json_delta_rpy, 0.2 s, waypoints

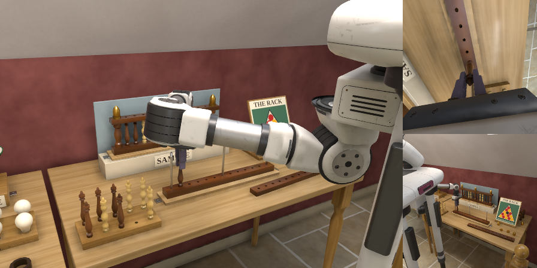R 752 -93 122, 1 0 -100, -92 39 -1, 16. Base. Camera 81 684 635, 56 -74 -36, -79 -61 3

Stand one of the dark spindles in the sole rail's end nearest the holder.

{"arm": {"position": {"x": 0.0, "y": 0.0, "z": -0.8}, "grip": 0.37}}
